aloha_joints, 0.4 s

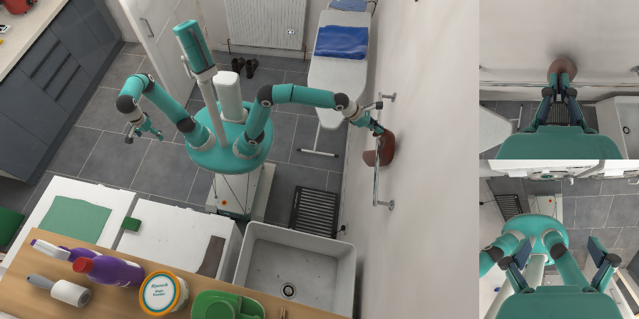R joints -32 -3 79 -19 114 26, 303 -205 1332, 0 0 -100, 0 -100 0, 96. L joints 94 -12 90 9 28 -10, 50 753 1287, 2 81 -58, 100 -2 0, 5. Torso joints 582. Camera 808 461 2321, -42 -22 -88, -25 96 -11
[1.632, -0.216, 1.577, 0.162, 0.489, -0.166, 0.05, -0.557, -0.054, 1.382, -0.324, 1.985, 0.450, 1.00, 0.582]

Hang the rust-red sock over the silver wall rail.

[1.638, -0.319, 1.769, 0.129, 0.615, -0.147, 0.04, -0.559, -0.053, 1.382, -0.323, 1.985, 0.452, 1.00, 0.582]
